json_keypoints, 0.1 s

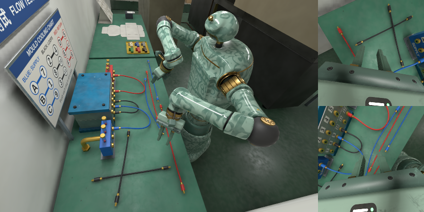R 428 26 260, 29 -36 -89, -77 -64 0, 34. L 451 391 206, 30 36 -88, 78 -63 0, 34. Base. Camera 584 699 790, -19 -65 -74, -98 19 9
{"right": {"points": [392.7, 68.9, 366.6, 448.6, 43.3, 260.1, 407.5, 9.0, 260.2]}, "left": {"points": [415.0, 347.7, 311.5, 471.6, 374.5, 205.7, 430.0, 408.2, 205.5]}, "base": [0.0, 0.0, 0.000]}

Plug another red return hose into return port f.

{"right": {"points": [378.8, 75.0, 342.0, 428.7, 39.3, 235.4, 382.2, 12.8, 236.0]}, "left": {"points": [415.5, 348.1, 312.0, 472.1, 374.8, 206.2, 430.5, 408.5, 206.0]}, "base": [0.1, 0.0, 0.000]}
